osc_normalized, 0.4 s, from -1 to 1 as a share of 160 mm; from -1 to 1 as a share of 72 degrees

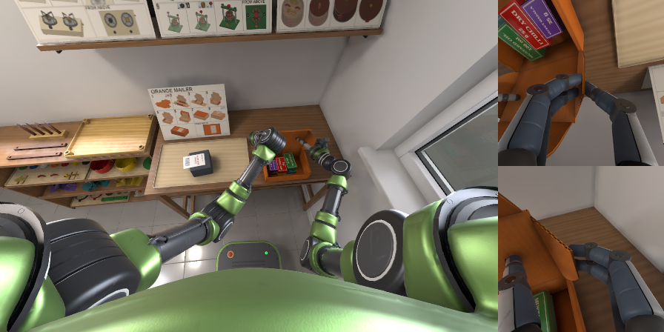R 629 -368 982, 91 -20 -37, -22 -97 -1, 68, tips 0 -93 136, 12 -8 133, -12 -8 133. L 607 -86 1001, 47 -22 -86, 41 91 -1, 0, tips 0 7 144, 12 -6 145, -12 -8 146. Base. Head -2 60. Camera 100 -4 1665, 50 -2 -87, -3 -100 0

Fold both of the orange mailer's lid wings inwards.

[-0.111, 0.087, -0.020, -0.007, -0.026, -0.072, -0.23, 0.000, -0.124, -0.118, 0.000, 0.000, 0.000, 0.000, 0.012, 0.017, -0.091, -0.099, -0.031, -0.012, -0.075, 0.243, 1.00, 0.000, 0.004, 0.006, 0.000, -0.007, 0.006, 0.000, 0.008, -0.004, 0.000, 0.000, 0.000, 0.000, 0.000]
